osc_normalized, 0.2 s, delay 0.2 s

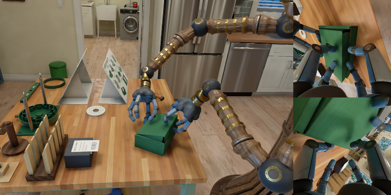R 774 5 100, -3 78 -62, 36 59 72, 75, tips 0 -47 179, 48 0 179, 0 47 179, -47 0 179. L 608 26 109, 51 -15 -85, -77 -51 -38, 58, tips 0 39 178, 39 0 179, 0 -38 178, -38 -3 179. Base. Camera 655 959 748, 9 -87 -48, -99 -13 5

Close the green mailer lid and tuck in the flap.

[0.000, 0.000, 0.000, 0.000, 0.000, 0.000, 0.23, 0.000, 0.000, 0.000, 0.000, 0.000, 0.000, 0.000, 0.000, 0.000, 0.000, 0.000, 0.000, -0.020, 0.009, -0.078, 0.012, 0.013, 0.001, 0.43, 0.000, 0.000, 0.000, 0.000, 0.000, 0.000, 0.000, 0.000, 0.000, -0.004, 0.006, 0.000, 0.000, 0.000, 0.000]
